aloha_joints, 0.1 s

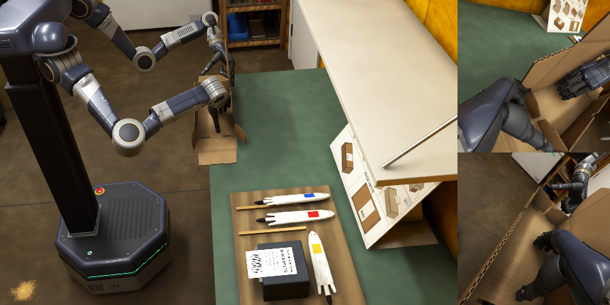R joints 42 60 -77 75 89 -70 -64, 521 -121 856, 8 1 -100, 6 100 2, 92, tips 15 -6 124, 21 100 125, 4 101 125, -12 101 121, -28 99 105. L joints -6 40 25 66 38 -101 -1, 538 76 902, -46 -69 -56, -89 38 26, 74, tips 16 13 123, 16 -109 122, 6 -43 74, -10 -40 66, -21 -39 60. Torso joints 568. Base. Camera 494 -1429 1870, 3 74 -67, 99 -9 -5
[-0.103, 0.706, 0.428, 1.145, 0.668, -1.771, -0.021, 0.77, 0.016, 0.013, 0.123, 0.016, -0.109, 0.122, 0.006, -0.043, 0.074, -0.010, -0.040, 0.066, -0.021, -0.039, 0.060, 0.725, 1.047, -1.348, 1.303, 1.551, -1.225, -1.114, 0.96, 0.015, -0.006, 0.124, 0.021, 0.100, 0.125, 0.004, 0.101, 0.125, -0.012, 0.101, 0.121, -0.028, 0.099, 0.105, 0.568, 0.000, 0.000, 0.000]

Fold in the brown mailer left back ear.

[-0.031, 0.780, 0.417, 1.025, 0.647, -1.777, -0.075, 0.72, 0.016, 0.011, 0.124, 0.015, -0.103, 0.125, 0.007, -0.043, 0.074, -0.010, -0.040, 0.066, -0.021, -0.039, 0.060, 0.710, 1.027, -1.362, 1.268, 1.540, -1.211, -1.130, 0.80, 0.018, 0.005, 0.126, 0.021, 0.100, 0.125, 0.001, 0.106, 0.126, -0.012, 0.101, 0.121, -0.028, 0.101, 0.105, 0.567, 0.000, 0.000, 0.000]
